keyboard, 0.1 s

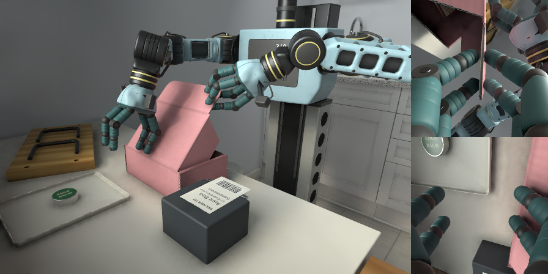R -177 228 598, -26 93 -25, 67 36 65, 70, tips 19 -43 131, 19 43 131, -19 42 131, -19 -43 131. L 19 130 646, -82 50 29, -58 -67 -47, 3, tips 19 11 131, 19 -8 131, -19 -6 132, -19 12 132. Base. Camera 348, 0 33 94, 100 0 0

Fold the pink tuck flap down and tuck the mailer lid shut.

R> d2 f1 s1 L> d5 f10 w5 k3 j3 x3 thumb 0 -1 -1 index 0 5 -2 middle 0 6 -3 ring 0 -7 -2
